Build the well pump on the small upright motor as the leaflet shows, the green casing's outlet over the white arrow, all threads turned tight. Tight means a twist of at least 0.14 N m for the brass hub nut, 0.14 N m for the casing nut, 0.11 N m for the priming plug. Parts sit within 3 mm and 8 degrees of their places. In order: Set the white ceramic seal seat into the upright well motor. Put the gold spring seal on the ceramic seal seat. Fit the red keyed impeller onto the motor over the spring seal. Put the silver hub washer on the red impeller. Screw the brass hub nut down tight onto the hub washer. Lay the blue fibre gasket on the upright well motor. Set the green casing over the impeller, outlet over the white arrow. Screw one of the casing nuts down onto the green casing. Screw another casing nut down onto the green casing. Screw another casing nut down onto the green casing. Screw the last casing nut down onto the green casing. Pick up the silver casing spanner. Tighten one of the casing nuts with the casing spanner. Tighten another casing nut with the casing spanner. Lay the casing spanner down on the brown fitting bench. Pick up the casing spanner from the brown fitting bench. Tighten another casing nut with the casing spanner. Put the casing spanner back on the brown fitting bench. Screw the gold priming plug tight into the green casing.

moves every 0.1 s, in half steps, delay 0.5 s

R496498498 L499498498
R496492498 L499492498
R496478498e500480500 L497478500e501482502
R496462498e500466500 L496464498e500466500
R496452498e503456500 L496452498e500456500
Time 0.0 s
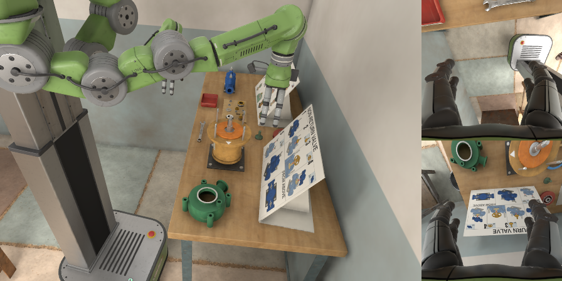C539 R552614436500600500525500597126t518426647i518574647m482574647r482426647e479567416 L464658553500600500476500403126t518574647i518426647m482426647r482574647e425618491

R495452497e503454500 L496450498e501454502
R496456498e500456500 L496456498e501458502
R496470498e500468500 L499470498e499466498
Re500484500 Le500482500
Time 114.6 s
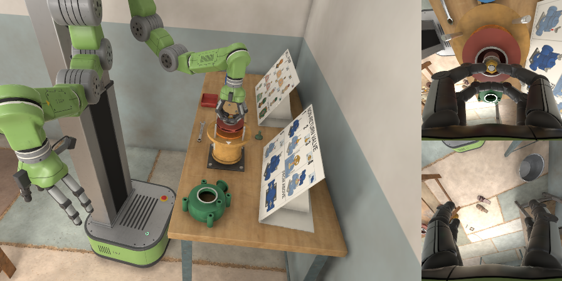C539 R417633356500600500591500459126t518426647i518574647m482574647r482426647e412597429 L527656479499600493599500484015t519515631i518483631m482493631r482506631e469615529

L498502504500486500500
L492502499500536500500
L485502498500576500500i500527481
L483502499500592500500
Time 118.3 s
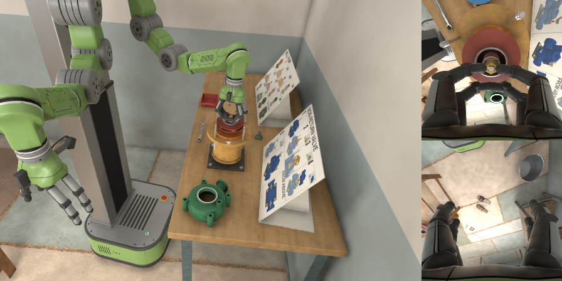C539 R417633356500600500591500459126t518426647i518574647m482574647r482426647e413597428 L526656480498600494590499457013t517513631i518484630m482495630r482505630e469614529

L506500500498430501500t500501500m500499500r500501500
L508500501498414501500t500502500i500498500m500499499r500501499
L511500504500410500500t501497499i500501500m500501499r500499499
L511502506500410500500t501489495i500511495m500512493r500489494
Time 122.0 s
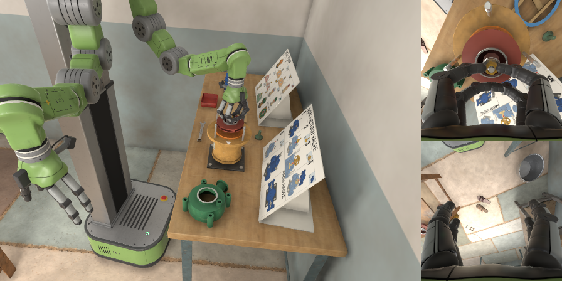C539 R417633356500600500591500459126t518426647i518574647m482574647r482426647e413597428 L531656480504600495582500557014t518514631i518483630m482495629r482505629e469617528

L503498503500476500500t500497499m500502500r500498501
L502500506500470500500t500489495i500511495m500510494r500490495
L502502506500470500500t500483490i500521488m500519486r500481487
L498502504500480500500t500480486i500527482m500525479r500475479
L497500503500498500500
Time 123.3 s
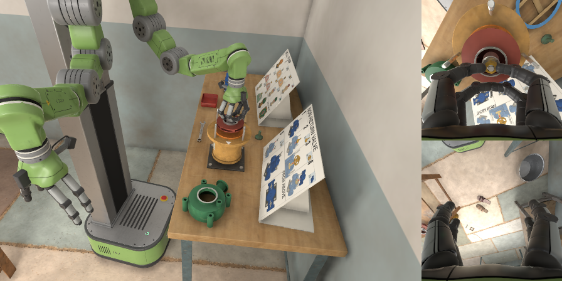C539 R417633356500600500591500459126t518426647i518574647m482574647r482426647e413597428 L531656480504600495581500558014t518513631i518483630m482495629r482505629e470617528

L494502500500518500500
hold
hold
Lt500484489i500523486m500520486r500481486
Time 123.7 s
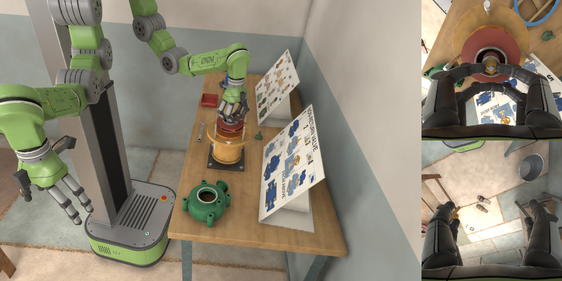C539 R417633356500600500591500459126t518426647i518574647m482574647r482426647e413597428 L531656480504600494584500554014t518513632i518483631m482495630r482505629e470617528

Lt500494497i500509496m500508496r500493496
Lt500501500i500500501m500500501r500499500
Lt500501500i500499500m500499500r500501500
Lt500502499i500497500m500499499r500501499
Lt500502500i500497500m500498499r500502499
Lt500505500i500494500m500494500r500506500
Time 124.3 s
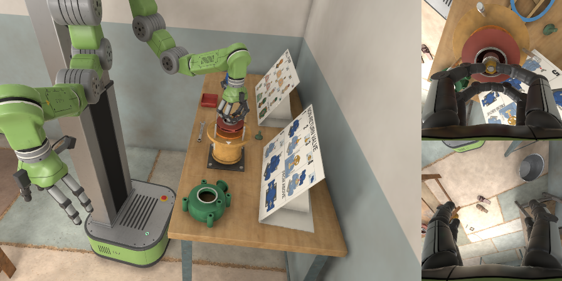C539 R417633356500600500591500459126t518426647i518574647m482574647r482426647e413597428 L530656480504600494587500549014t518513632i518483631m482495630r482505629e470617528

Lt500509501i500492500m500487500r500513501
Lt500505499i500495500
Lt500501498i500499499
Lt500498499i500503500r500504500
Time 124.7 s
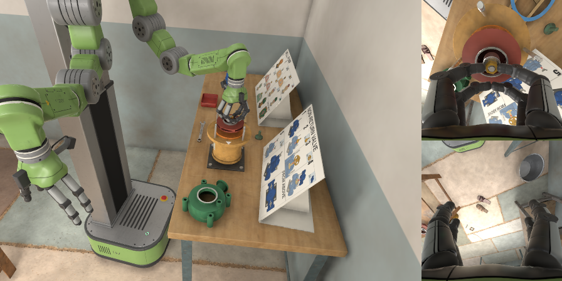C539 R417633356500600500591500459126t518426647i518574647m482574647r482426647e412597428 L530656480503600494588500548019t518516632i518481631m482493630r482507630e470617528

Li500504500
Lt500499500
hold
hold
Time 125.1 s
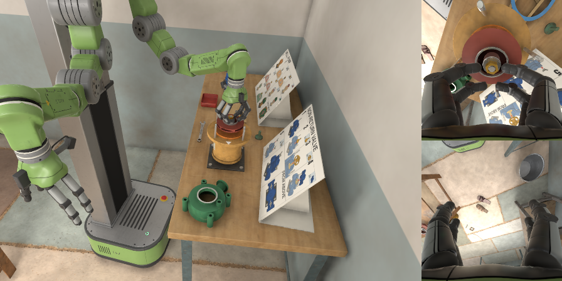C539 R417633356500600500591500459126t518426647i518574647m482574647r482426647e412597428 L530656480503600494588500548032t518523631i518475631m482481630r482518631e469617528

L497486503
L498474501
L500472503
L498476504
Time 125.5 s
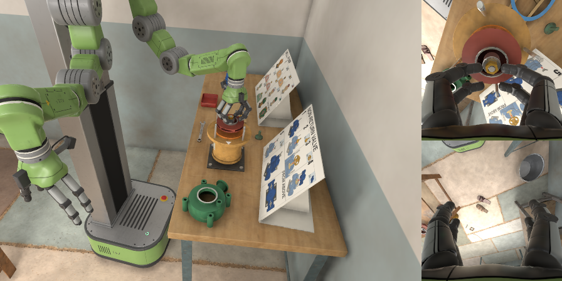C539 R417633356500600500591500459126t518426647i518574647m482574647r482426647e413597428 L530656480503600494588500548027t518521631i518478631m482480630r482521631e469617528

hold
L498494501
hold
hold
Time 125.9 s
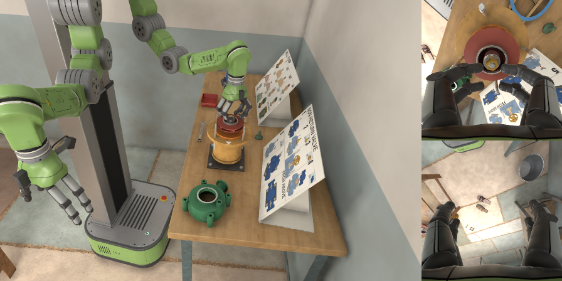C539 R417633356500600500591500459126t518426647i518574647m482574647r482426647e413597428 L530652480504600494588500548026t518521631i518479631m482480630r482521631e470616528

Lm500499500
Lt500510506i500490507m500489507r500510507
Lt500536512i500464513m500463514r500537513
Lt500558505i500436505m500436505r500565505
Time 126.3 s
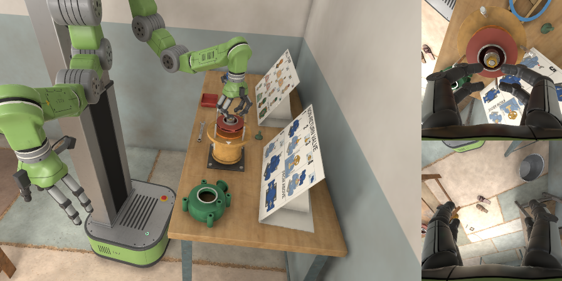C539 R417633356500600500591500459126t518426647i518574647m482574647r482426647e413597428 L530651480503600494588500548026t518521631i518479631m482480630r482521631e470615527

Lt500566489i500433491m500433491r500567491
Li500456486m500456486r500544486
Li500478488m500478488r500522488
Lt500506496
hold
L498498507t500496504i500504502m500504502r500497502
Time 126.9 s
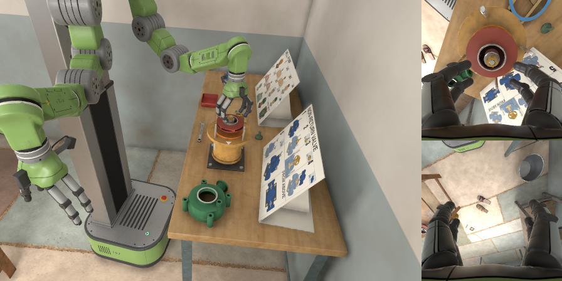C539 R417633356500600500591500459126t518426647i518574647m482574647r482426647e413597428 L530651480503600494588500548120t518568641i518431644m482431643r482569644e470615527

L502492527t500490509i500511506m500510506r500490506
L508484552t500488510i500513508m500513509r500487508
L510474579500502500500t500493505i500508505m500505503r500488507
L515468599501504502500t500494504i500505504m500503502r500496502
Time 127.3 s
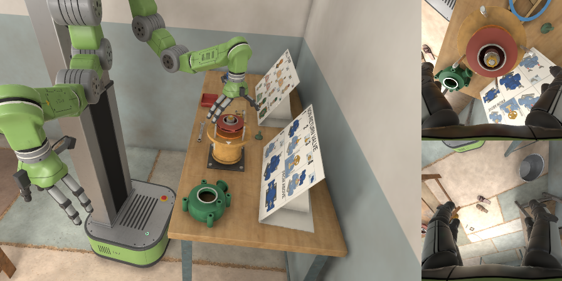C539 R417633356500600500591500459126t518426647i518574647m482574647r482426647e413597428 L530651480503600494588500548126t518601627i518398629m482399630r482602629e470615527

L517466610504504502500i500504503m500504502r500496503
L515474612504502502500t500495503i500508504m500511506r500492504
L513516594504502502500t500499501i500502501m500503502r500499501
L512566575505504503500t500496502i500507504m500506503r500494503
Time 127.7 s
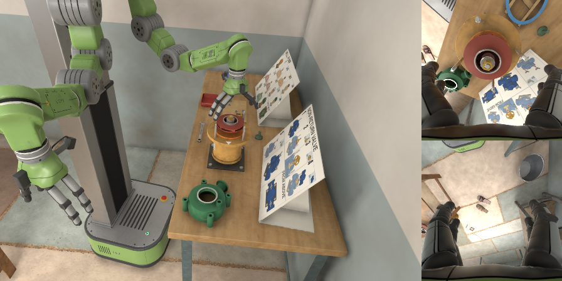C539 R417634356500600501591500459126t518426647i518574647m482574647r482426647e413597428 L531648487504600494588500547126t518590636i518409635m482410636r482592635e469614532

L509598556505504503500t500490505i500517507m500515506r500485507
L508610549504504502500t500501500i500498499m500497499r500501500
L505614546m500493497
L504614544503502500500
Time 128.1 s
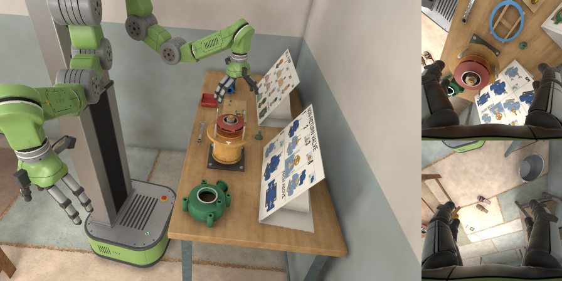C539 R417633356500600500591500459126t518426647i518574647m482574647r482426647e413597428 L535643510503600495589499545126t518585639i518416640m482416640r482584640e468612542

L504606541503502497500
L503598537t500501499r500502499
L501576526500502497500
L500556516
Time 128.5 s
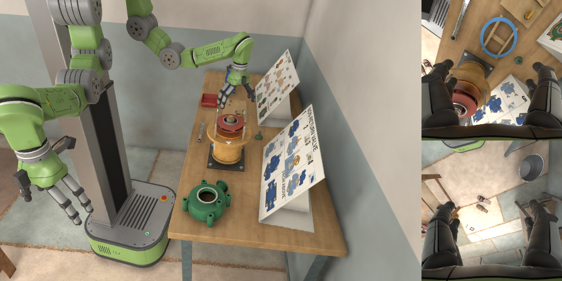C539 R417634356500600500591500459126t518426647i518574647m482574647r482426647e413597428 L537665522500600498591501542126t518582642i518422643m482421643r482579643e465623546

L501528507
Le503474500
hold
Le504472499
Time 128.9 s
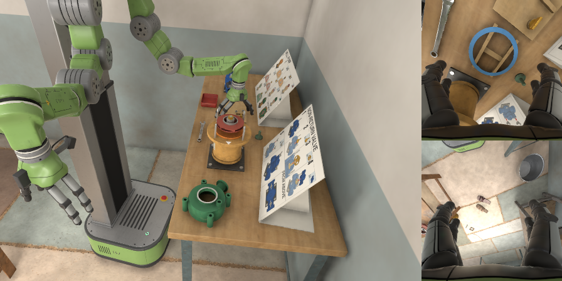C539 R417633356500600500591500459126t518426647i518574647m482574647r482426647e412597428 L538687530500600500591501541126t518586639i518415639m482414639r482585640e463627548

hold
hold
L498520501501498502500
L497540500
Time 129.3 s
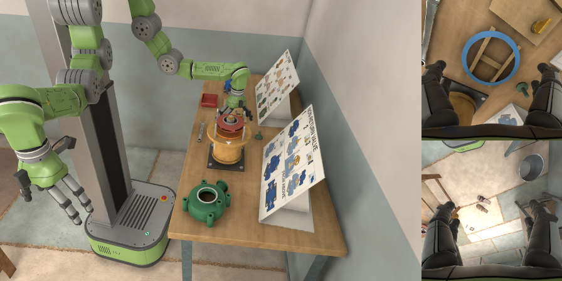C539 R417633356500600500591500459126t518426647i518574647m482574647r482426647e413597428 L538692531500600500591500541126t518586639i518415639m482414639r482586640e463627548

L496548501
L497546503
L498540501
L498530501t500496502i500501501m500503502r500496502
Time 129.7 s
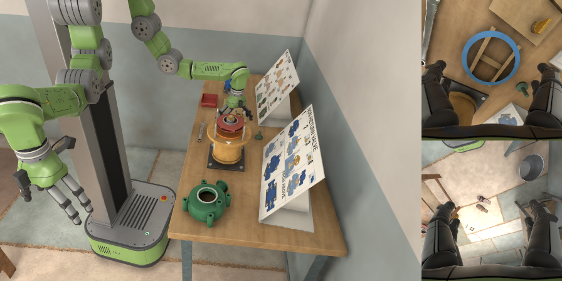C539 R417633356500600500591500459126t518426647i518574647m482574647r482426647e413597428 L538694531500600500591500541126t518586639i518415639m482414639r482586640e463627548

L498516501t500491506i500507505m500509506r500491506
Lt500489507i500511507m500511507r500489507
Lt500499500i500503501m500504501r500497501
Lt500496501i500509503m500509503r500491503
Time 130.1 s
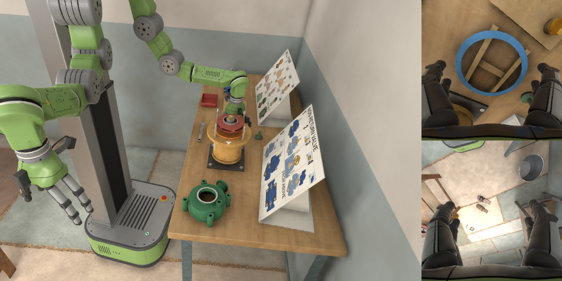C539 R417633356500600500591500459126t518426647i518574647m482574647r482426647e413597428 L538704531499600501591500541126t518586639i518415639m482414639r482586640e464628548

Lt500495501i500508503m500510503r500491503
hold
hold
Lr500492503
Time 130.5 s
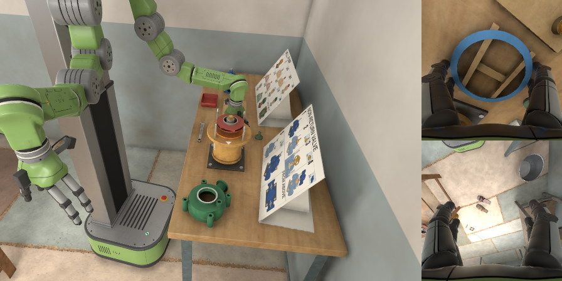C539 R417633356500600500591500459126t518426647i518574647m482574647r482426647e412597428 L538706531500600500591500541126t518577645i518422644m482422644r482578645e464628548

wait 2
L498480501
L498456501t500498502i500504502m500506503r500494503
L497430497500504500500t500499501i500503501m500505502r500495502
L496410493500508500500i500502501m500504502r500495502
L497392487500514500500t500497501i500505502m500507503r500492503
L497384484500518503500t500496501i500506502m500508503
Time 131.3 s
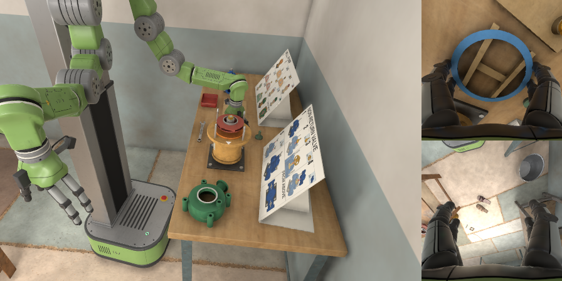C539 R417633356500600500591500459126t518426647i518574647m482574647r482426647e413597428 L538706531500600500591500541126t518576644i518424645m482424644r482577645e464628548

L495378483500520503500
L495380483500522503500
L496382480500524503500r500492503
L495384470501524502500
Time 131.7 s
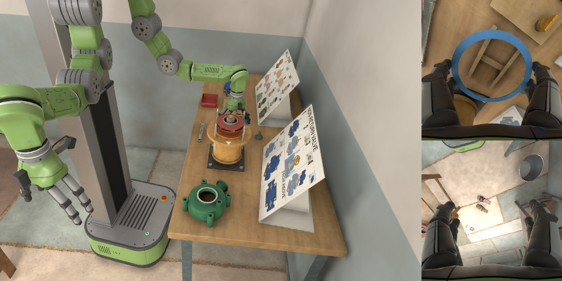C539 R417633356500600500591500459126t518426647i518574647m482574647r482426647e412597428 L538689530501600500593499538126t518577645i518423645m482423645r482577645e462627548

L488408447501524502500
L481442421500524503500
L476478399500524503500
L475506389500522500500
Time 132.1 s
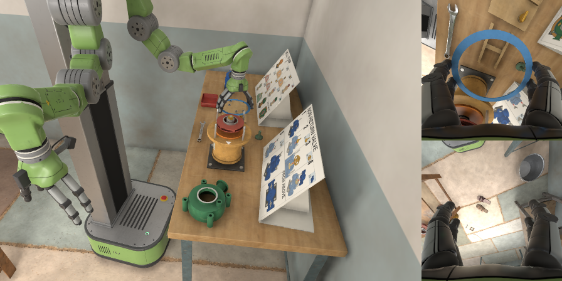C539 R417633356500600500591500459126t518426647i518574647m482574647r482426647e413597428 L537663526501600500597499523126t518577645i518424645m482424645r482577645e465620546

L475520392500518500500
L478520402498514501500
L482516425497510500500
L486512451497506500500
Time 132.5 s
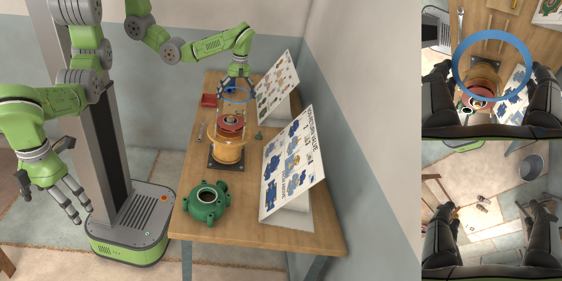C539 R417633356500600500591500459126t518426647i518574647m482574647r482426647e413597428 L534646512500600500600500505126t518576644i518424645m482424645r482577645e468611539

L490506477
hold
hold
L500498503
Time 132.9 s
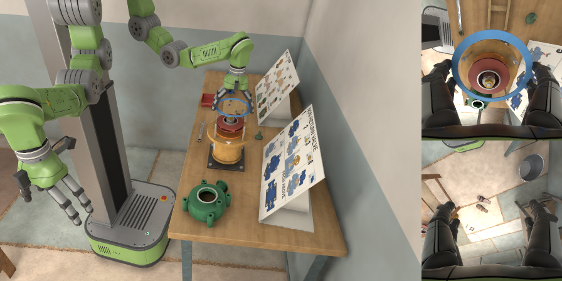C539 R417634356500600500591500459126t518426647i518574647m482574647r482426647e413597428 L529650489499600501600501492126t518576644i518424645m482424645r482577645e470613529

hold
L498506501499500498500
L498514501
L498516504
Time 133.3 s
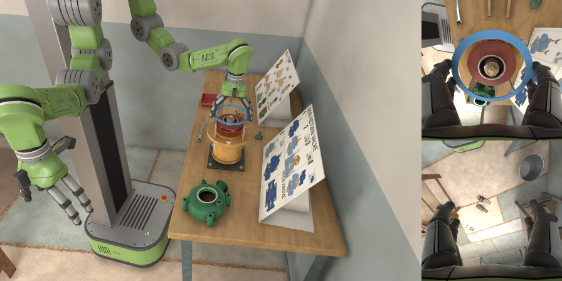C539 R417633356500600500591500459126t518426647i518574647m482574647r482426647e412597428 L528652484499600501600501490126t518576644i518424645m482424645r482577645e470613528

L498516504
L498520504
L498522501
L498528501
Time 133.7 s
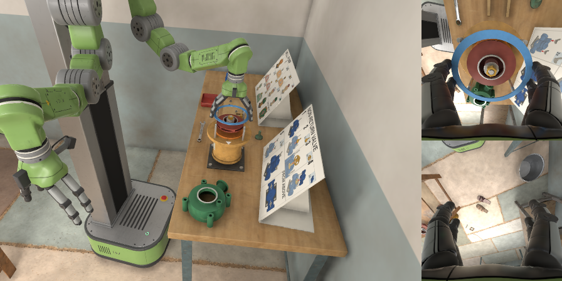C539 R417633356500600500591500459126t518426647i518574647m482574647r482426647e413597428 L528653484500600500600500490126t518576644i518424645m482424645r482577645e470614528

L498534501
L498534504
L498532504
L498526501
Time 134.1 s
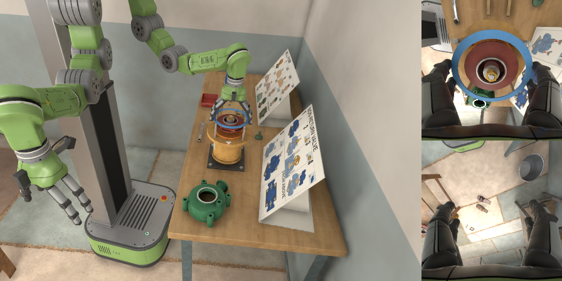C539 R417633356500600500591500459126t518426647i518574647m482574647r482426647e413597428 L528657484500600500600500490126t518576644i518424645m482424645r482577645e469616529

L498520501
hold
L498502504
hold
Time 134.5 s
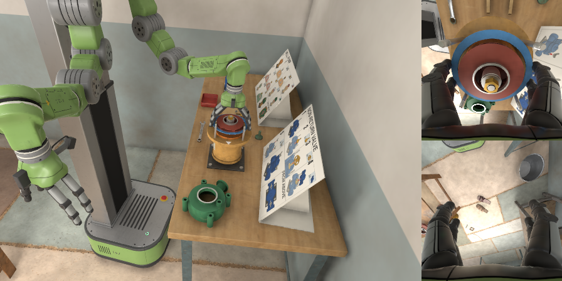C539 R417633356500600500591500459126t518426647i518574647m482574647r482426647e413597428 L528665484500600500600500490126t518576644i518424645m482424645r482577645e468619529

hold
Lt500497501i500504501m500506502r500494502
Lt500499501i500501501m500502501r500498501
Lt500501500i500499500m500499500r500501500
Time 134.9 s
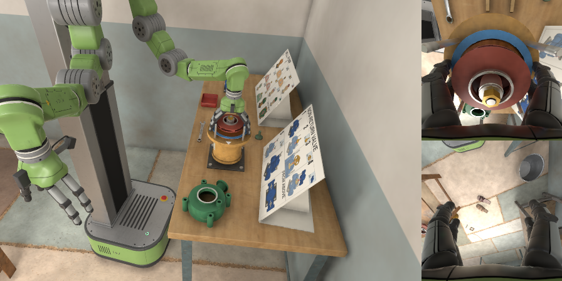C539 R417633356500600500591500459126t518426647i518574647m482574647r482426647e413597428 L528668484500600500600500490126t518576644i518424645m482424645r482577645e468620530

Lt500501499i500499500m500499499r500501499
Lt500502499i500499500m500498499r500502499
Lt500503498i500498499m500498498r500502498
Lt500504497i500495497m500495497r500505497
Lt500503498i500495497m500497498r500503498
Li500497498
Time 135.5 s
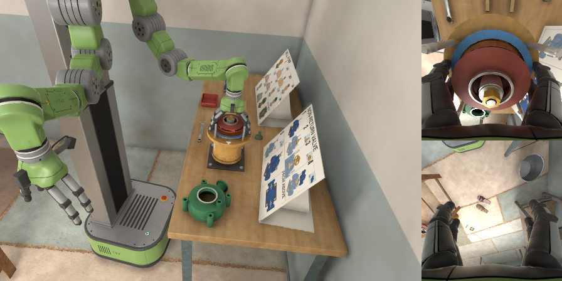C539 R417633356500600500591500459126t518426647i518574647m482574647r482426647e413597428 L528669484500600500600500490126t518578644i518422644m482422644r482578645e468620530

hold
hold
hold
Rt500498499i500502499m500502499r500498499
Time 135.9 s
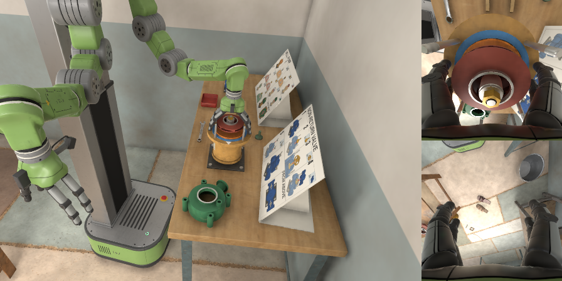C539 R417633356500600500591500459126t518426647i518574647m482574647r482426647e413597428 L528668484500600500600500490126t518581642i518419643m482419642r482581642e468620530

Rt500491495i500509495m500509495r500491495 Li500501500
Rt500482488i500519489m500519489r500481489
Rt500478484i500524485m500524485r500476485
Rt500482485i500520486m500520486r500480486
Rt500490491i500512491m500512491r500488491
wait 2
